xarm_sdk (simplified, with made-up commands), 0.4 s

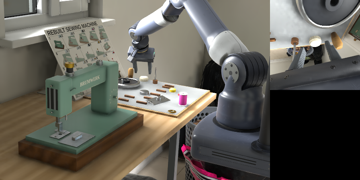R 600 -402 66, 11 -48 -87, 97 25 -1, 54. Base. Camera -222 1313 558, 43 -85 -29, -89 -46 4
arm.set_servo_cartesian([600.2, -401.7, 66.4, -179.4, 29.5, 104.8])
arm.set_gripper_position(414)
base.move(0.0, 0.0, 0.0)

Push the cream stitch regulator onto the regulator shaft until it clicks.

arm.set_servo_cartesian([603.8, -415.8, 58.3, -179.7, 29.7, 104.6])
base.move(0.1, 0.0, 0.0)
